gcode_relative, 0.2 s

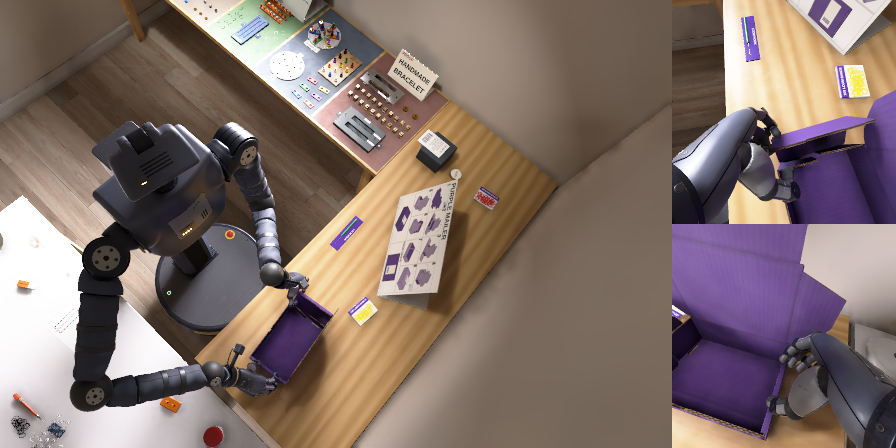R 528 -153 91, -2 48 -88, 100 6 1, 53, tips 15 13 124, 21 80 126, 4 81 125, -13 81 121, -28 83 109. L 452 90 95, 49 -32 -81, 16 -88 45, 28, tips 16 -18 107, 17 -78 107, 6 -43 74, -10 -40 66, -21 -39 59. Base. Camera 630 -170 1683, -16 33 -93, 75 65 10

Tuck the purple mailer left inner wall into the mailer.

T1 G91 G1 X0.0 Y0.0 Z0.0 A0.0 B0.0 C0.0 S58.9
T1 M100 (thumb) 0.2 1.3 0.4
T2 G91 G1 X3.5 Y-27.7 Z2.3 A1.2 B0.6 C0.0 S26.9
T2 M100 (index) -0.6 1.2 -0.2
